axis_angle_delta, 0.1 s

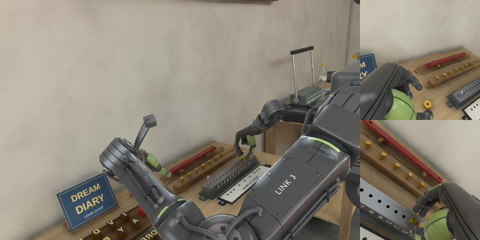R 468 -138 65, 4 0 -100, 100 1 4, 20, tips 15 30 124, 24 65 125, 7 65 125, -10 41 64, -22 40 56. L 469 304 183, -16 -69 -70, -97 23 0, 24, tips 15 -19 124, 15 -75 125, 6 -43 75, -10 -40 66, -21 -39 60. Base. Camera -66 756 538, 67 -68 -29, -73 -68 -8

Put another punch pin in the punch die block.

right position: 3.0 0.4 1.3; gripper: 2.0; thumb: 0.0 0.0 0.0; index: 0.0 0.0 0.0; middle: 0.0 0.0 0.0; ring: 0.0 0.0 0.1; little: 0.0 0.0 0.2
left position: 0.0 0.0 0.0; gripper: 2.5; thumb: 0.0 0.1 0.0; index: 0.0 0.0 0.0; middle: 0.0 0.0 0.0; ring: -0.1 0.0 0.0; little: 0.0 0.0 0.0
